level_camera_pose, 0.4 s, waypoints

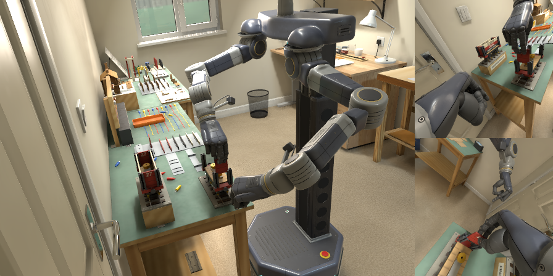R -15 545 957, -1 100 -1, 31 -1 -95, 0, tips 15 38 124, 24 53 125, 6 53 125, -10 43 56, -22 42 51. L 41 574 751, -13 92 37, 95 23 -23, 0, tips 21 -44 81, 17 -48 125, 6 -44 74, -10 -40 66, -22 -39 60. Base. Camera 719, -5 43 90, 99 11 0
R496636489499600499531499405000t500500500i500500500m500500500r500500500l500500500 L510643438487592537595523477000t500500500i500500500m500500500r500500500l500500500 B500500500

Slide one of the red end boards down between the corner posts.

R496647489500600500531500405000t501509497i498496499m500495498 L510644438r501500500
